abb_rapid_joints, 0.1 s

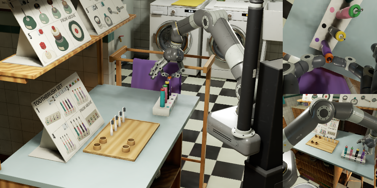R joints 6 48 -5 66 -6 76 -107, 757 -59 1001, 6 16 -98, 34 92 17, 13, tips 0 -21 158, 30 101 173, 0 15 160, -30 100 173. Torso joints 788. Camera -1173 1296 1867, 79 -48 -38, -52 -86 0
MoveAbsJ [5.9,48.3,-5.0,66.5,-6.2,75.7,-106.5], vmax, fine, tool0;
g_MoveTo 13.3;
Set_thumb [0.0,-21.4,157.6];
Set_index [30.3,100.8,173.4];
Set_middle [0.0,15.2,160.0];
Set_ring [-30.3,99.8,173.3];
Set_torso [787.8];

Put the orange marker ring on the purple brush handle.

MoveAbsJ [6.0,48.7,-4.8,66.9,-5.8,74.6,-106.3], vmax, fine, tool0;
g_MoveTo 0.0;
Set_thumb [0.0,-19.3,156.5];
Set_index [30.3,100.5,173.6];
Set_middle [0.0,10.9,157.7];
Set_ring [-30.3,99.8,173.2];
